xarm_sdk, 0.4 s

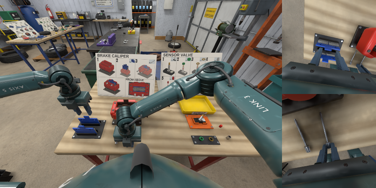R 293 56 914, -6 0 -100, -1 -100 0, 13. L 402 281 1019, -1 0 -100, -1 -100 0, 42. Base. Camera 112 0 1411, 73 0 -68, 1 -100 0
right.set_servo_cartesian([293.4, 56.1, 914.2, -180.0, 3.6, -0.3])
right.set_gripper_position(103)
left.set_servo_cartesian([402.4, 281.4, 1018.5, 180.0, 0.4, -0.5])
left.set_gripper_position(327)
base.move(0.0, 0.0, 0.0)

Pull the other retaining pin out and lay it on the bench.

right.set_servo_cartesian([293.4, 56.1, 914.0, -179.9, 3.6, -0.3])
right.set_gripper_position(211)
base.move(-0.2, 0.0, 0.0)
